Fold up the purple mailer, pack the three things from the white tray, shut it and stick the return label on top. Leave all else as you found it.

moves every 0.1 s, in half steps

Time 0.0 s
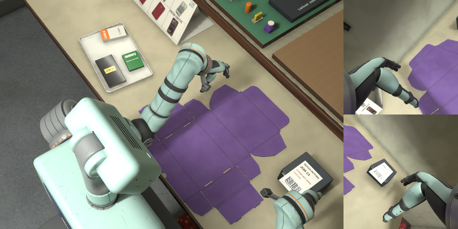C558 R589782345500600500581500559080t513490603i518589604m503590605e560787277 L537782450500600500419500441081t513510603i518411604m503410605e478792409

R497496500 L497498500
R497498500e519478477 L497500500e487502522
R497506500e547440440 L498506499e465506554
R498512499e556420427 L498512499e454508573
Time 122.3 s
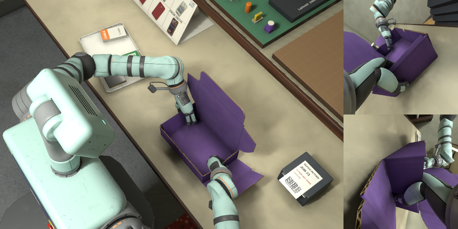C558 R546827397552576539443497582000t510532604i517541605m505542604e539790290 L514826442502600497440504580020t513472603i517440605m503439605e430781465

Li500515496m500508498
Lt501489496i500515496m500508498
Lt501487496i500516496m500509498
R503516500 Lt501486495
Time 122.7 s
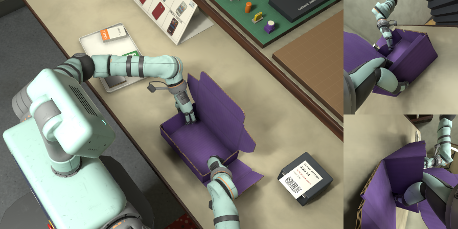C558 R546827397552576539443497582000t510532604i517541605m505542604e539790290 L514826442503600496440505580017t513472603i518442605m503442605e429781465

Lt501485494i499516495m500509497
Lt502483494i499517495m501509497
Lt502482493i499518494m501510496
hold
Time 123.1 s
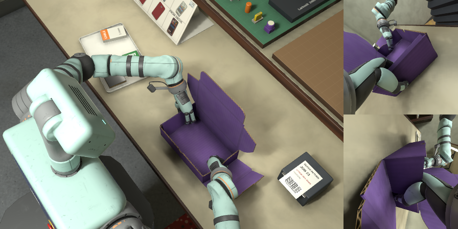C558 R546827397552576539443497582000t510532604i517541605m505542604e539790290 L514826442503600496440505580015t513471603i519443605m504443605e429781465

Lt502480492i498519493
hold
Lt502478490i498520492m500511496
L499494502492500494500t502477490i500521492m500512496
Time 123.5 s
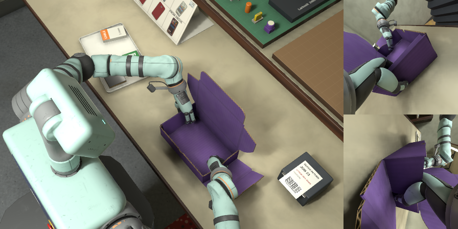C558 R546827397552576539443497582000t510532604i517541605m505542604e539790290 L514825442503600495441506580014t513470603i516444605m504444605e429781465

L498494503484498489500
L500496503495498497500t503476489i500521492
L501500498516500511500
L503500495528500520500
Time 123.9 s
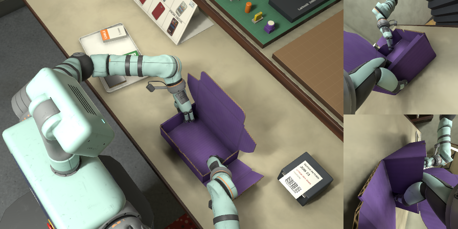C558 R546827398552576539443497582000t510532604i517541605m505542604e539790290 L513826443503600496440505580007t513467602i517449604m504448604e428781465

L506500495531500522500
L506498495527500521500t504478489i501518493m500509497
L505500496520500517500
L503498500503500502500t504476488m500507497
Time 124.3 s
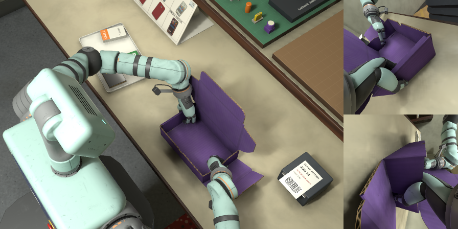C558 R546827397552576539443497582000t510532604i517541605m505542604e539790290 L514826443488598516441481578005t514469603i520452604m504451604e436776466

L499496502484500489500
L495496504472500480500t503475487i496514494
L495494504472502478500
L496494502482502485500
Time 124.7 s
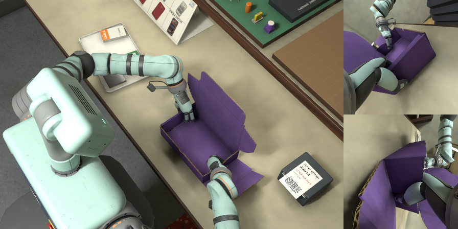C558 R546827398552576539443497582000t510532604i517541605m505542604e539790290 L513825443502600497440504580004t513466602i517450605m503450604e429780466

Lt503478489i499516493
L503498500i500517492
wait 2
Rt504519492i499487494m499495497
Rt501503499i500498499m500499500
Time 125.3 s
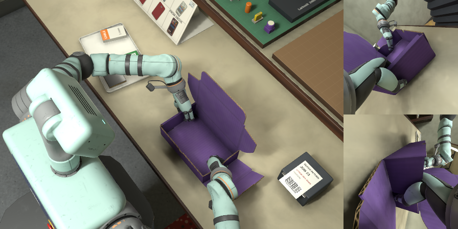C558 R546827398552576539443497582000t510532604i517541605m505542604e539790290 L513825443503600496441505580004t512466602i513451604m503450604e428781465

Rt500499500i500501500m500501500
Rt500499500i500502500m501502500
Rt501499500i500503501m501503500
Rt501499499i500504500m501503500
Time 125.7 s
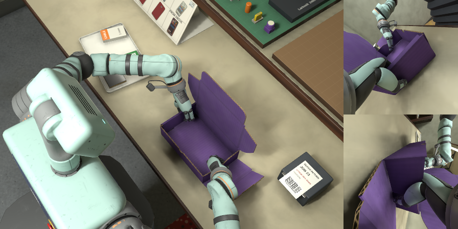C558 R546827398552576539443497582001t509528604i517541605m506544604e539790290 L513825443503600496441505580004t512466602i513451604m503450604e428781465

Rt502494500i500512501m500508501 Lt503479490i503518492
Rt503491500i500519500m499510501
Rt503490500i501521500m498509501
Rt504490501i501521501 Lt501479489i499516492m501508496
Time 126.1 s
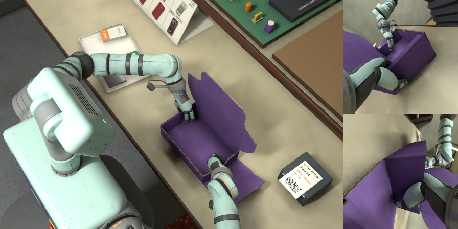C558 R546827398552577538443497582018t510523603i517554603m505554605e539790290 L514825443503600496440505580004t514466602i519451605m503450604e428781465

Rt504491501i502516501m498503500
Rt504496501i502513501m499500500
Rt502506500i501501501m499498499
Rt502517497i500492500m500494498
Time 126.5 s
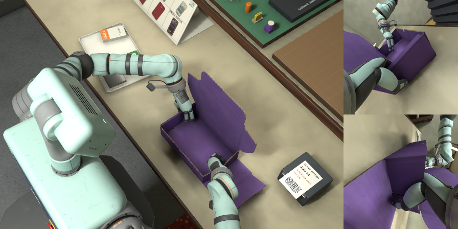C558 R546827398552576538443497582023t512522604i517561603m504554605e539790290 L514825443503600496440505580004t514466602i519451604m504450604e428781465

Rt504527491i500484498m500492497
Rt504528489i500482496m500492497
Rt502515494i501487497m500496499
Rt500503500i500496500 L500498497
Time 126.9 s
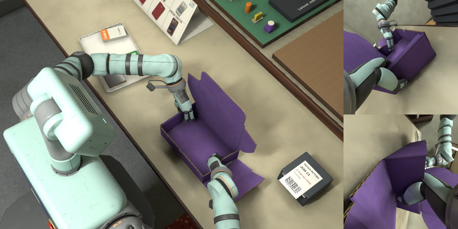C558 R546827398551577538443497582000t514540599i517551603m503550603e539790290 L513825443503600496440505580004t514466602i519450605m504450604e428781465

R502504497t500498501i501499500m500498500
R502486497t499495502i501502501m500500501
R502468497t499493502i501504501m500501501
R500454497t499494503m500500501
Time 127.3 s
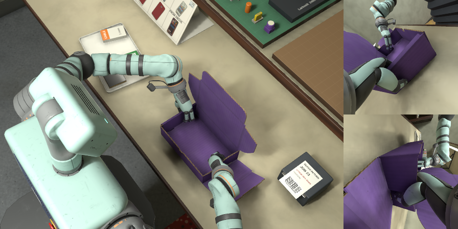C558 R546823397552576538443498582005t514534602i518553604m503550604e540788290 L514825443503600496440505580004t514466602i519450604m504450604e428781465

R497446498t499489503i500502502m500504501
R498436499t499490502i500502501m500506501
R483434510495500507500
R445444533477500526500
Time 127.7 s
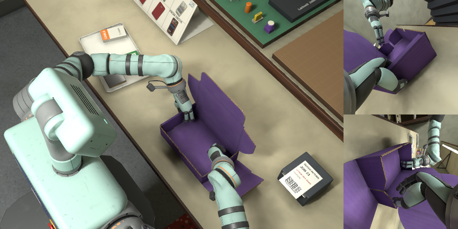C558 R543810399548580535443498582019t512524604i518555605m503555605e545783292 L514825443503600496440505580004t514466602i519450604m504450604e428781465

R417460556466500537500
R405474573466500535500e515478635
R404484581470500533500 Lt501480490
R405488583474500530500
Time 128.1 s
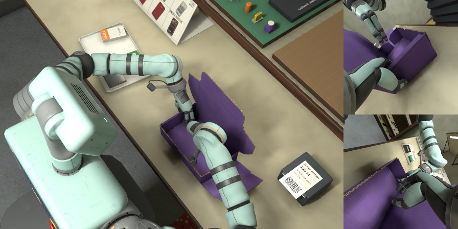C558 R525806413528595515443503582020t512523604i518556605m503556606e549777320 L514825443503600496440505580004t514466602i519450604m504450604e428780465

R408492582474500530500
R408492582473500532500
R422498570476500527500
R459512535
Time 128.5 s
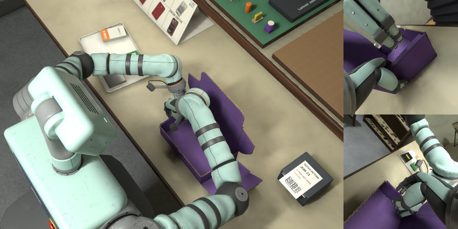C558 R504806431505600494442508581020t512523604i518556605m503556606e541771346 L513825443503600496440505580004t514466602i519450604m504450604e428780465

R488518506499500504500
hold
R503500495
hold
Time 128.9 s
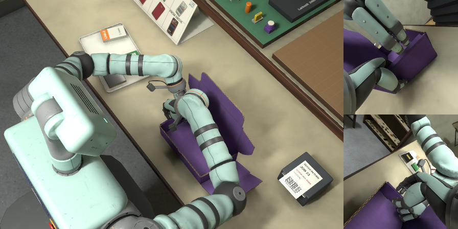C558 R504808431504600494442507581020t512523604i518556605m503556606e540772347 L514825443503600496440505580004t514466602i519451604m504450604e428780465

hold
hold
hold
R500496493
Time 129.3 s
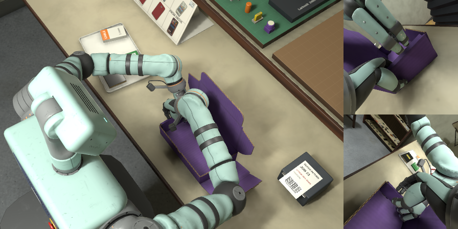C558 R504808431504600494442507581020t512523604i518556605m503556606e540772347 L513825443503600496440505580004t514466602i519451604m504449604e428781465

hold
hold
hold
R497504500500504500500e493512500
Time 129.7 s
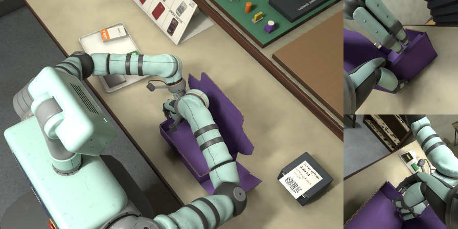C558 R504808431504600494442507581020t512523604i518556605m503556606e540772347 L514825443503600496440505580004t514466602i519451604m504449604e428781465

R496508502500508500500
R497510500500506500500
R498510499
hold
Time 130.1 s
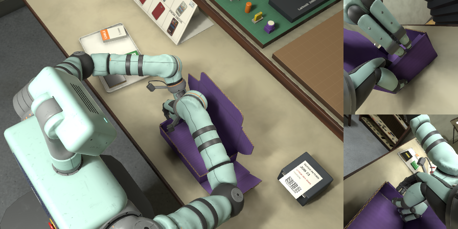C558 R503810432504600494445507583019t512523604i518556605m503555604e538774347 L514826443503600496440505580004t514466602i519450604m504449604e428781465

R501506496
hold
Rm500503502
Lt502483493i498515494
R502508494 Lt501490496i498510496m499506497
R502510494m500504503 Lt500495498i498507497m499504498
R501514496 Lt500498499i499505498m499503498
R501516496 Lt500499500i500504499m500502499
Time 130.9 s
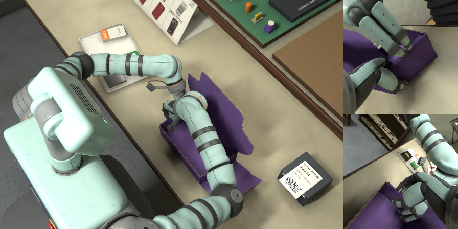C558 R503810432504600495445506583019t512523604i518556605m503554603e538775347 L513826443503600496440505580005t513468602i517450604m503449604e428781465

R502520494m500505504 Lt500500501i500503499m500501499
R502522494 Li500502499
R503522492m500507505 Lm501500500
R503524492m500508506 Lt500500499i500501500
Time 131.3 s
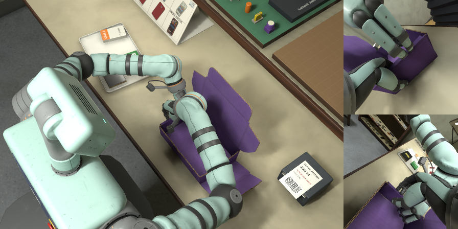C558 R503811432504600496445505584018t512523604i518556605m503553602e538775347 L513825443503600496440505580008t513469604i518449605m504448604e428781465

Rm500509506 Lt500501500
Rm500510507 Lt500500499i500503500m500502500
Ri500501501m500511508 Lt500499500
Rm500512508 Lt500499500m499501500
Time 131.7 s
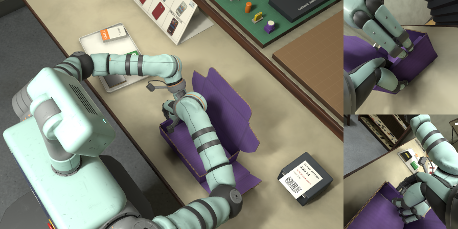C558 R503811432503600496445505584018t512523604i518555605m503552602e538776347 L513825443503600496440505580008t513469603i518449605m504449605e428781465

Rm500513508
Ri500502500m500515508 Lm500501500
R503522492 Li500502499
R501514491m500516508
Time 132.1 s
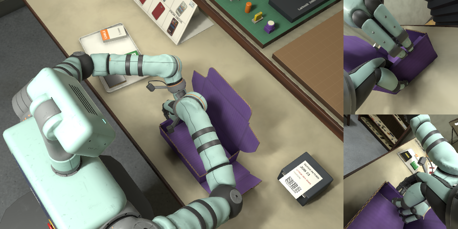C558 R503810432504600496445505584019t512523604i518557606m503553603e538775347 L513825443503600496440505580008t513469603i518450605m504449605e428781465

R501506488
R500502490496498499500i500499500
R499502492m500514505
hold
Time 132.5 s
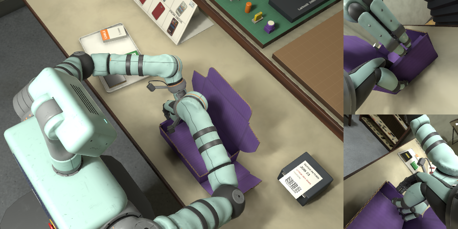C558 R503809431504600495445506583023t512523604i518556606m503562609e539774346 L514825443503600496440505580008t513469604i518450605m504449605e428781465

R499508494
Rm500500499
Rm500490496
Rm500489495
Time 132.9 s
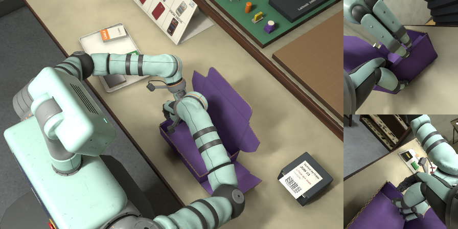C558 R503810430504600494445507583024t512523604i518556605m503563608e539775346 L514825443503600496440505580008t513469604i518450605m504449605e428781465

Rm500491496
hold
R501502496m500494498
R502500497m500494498
Ri500501500m500493498
Rm500493498
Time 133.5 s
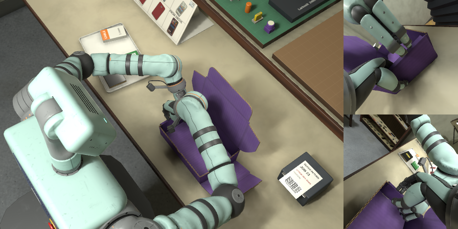C558 R503810431504600494445507583021t512523604i518556605m503558605e539774347 L514825443503600496440505580008t513469604i518449605m504449605e428781465

R501504496i500501500
R501508496
R501512496m501495499
R503516495
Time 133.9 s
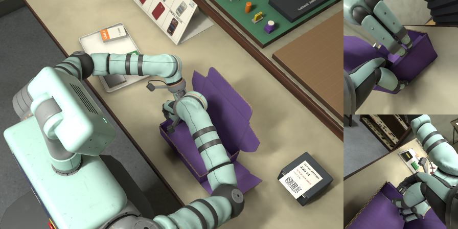C558 R503810431504600495445507583020t512523604i518556605m503556604e539775347 L513825443503600496440505580008t513469604i518449605m504448605e428781465

R503518495m501496500
R502522494
R503524492m500497501
R504526491
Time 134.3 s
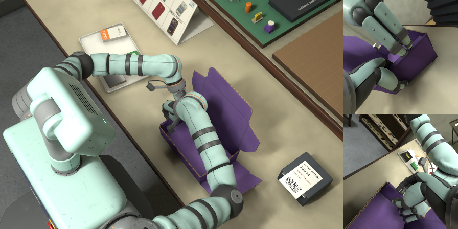C558 R503810431503600496445505583018t512523604i518554604m504554603e538775347 L513825443503600496440505580008t513469603i518449605m504448605e428781465

R506526492497500498500i500504502m500499502
Rm500500502
Ri500506503m500501503
Rm500502503
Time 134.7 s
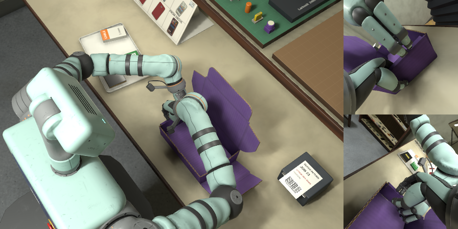C558 R503810431503600496445505583018t512523604i518553604m504553604e538775346 L513825443503600496440505580008t513469603i518449605m504448605e428781465

Ri500507502
Ri500507502m500503503
R506526492i500508502m500503503
R503516492m500504503
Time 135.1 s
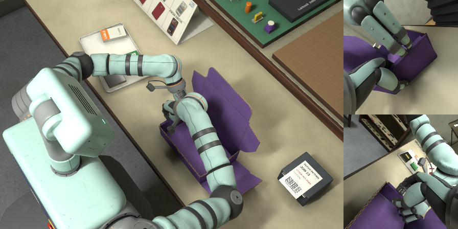C558 R503810431503600496445504583018t512523604i518554605m504554604e538775346 L513825443503600496440505580008t513469603i518449605m504448605e428781465

R503508492i500509502m500504503
R503502492i500503500m500504503
R502498490i500497499m500504503
R502500490i500495498m500504502
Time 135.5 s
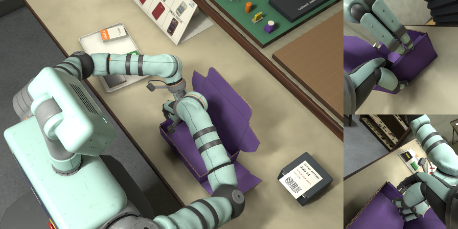C558 R503809430504600495445506583023t512523604i518560606m503557606e539775346 L514825443503600496440505580008t513469603i518449605m504448605e428781465

R502506494i500496499m500502501
R502510494
R502514494
R502518494m500500501
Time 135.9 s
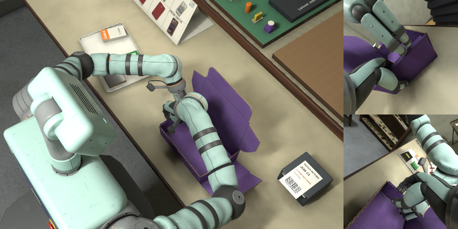C558 R503810430504600496445506583022t512523604i518556605m503558606e539775346 L513825443503600496440505580008t513469603i518449605m504448605e428781465

R503520492m500500501
R504524491m500500501
R504528491
Rm501500502
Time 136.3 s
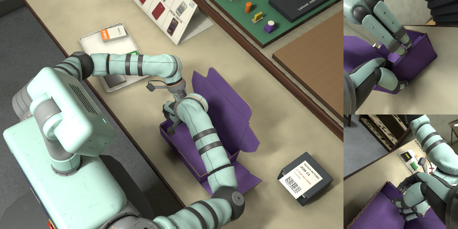C558 R503810430503600497445504583021t512523604i517555605m503557605e539775345 L513825443503600496440505580008t513469603i518449605m504448605e428781465

Rm501500502
Ri501501501
hold
hold
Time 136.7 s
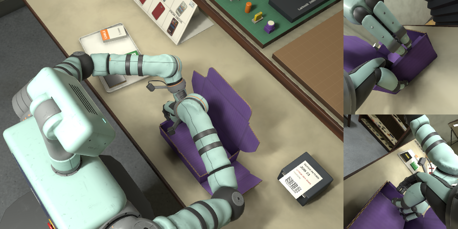C558 R503810430503600497445504583021t512523604i518555605m504557605e539776345 L513825443503600496440505580008t513469603i518449605m504448605e428781465

R503516492i500502502m500499503
R500506493
R500500493
R502496494
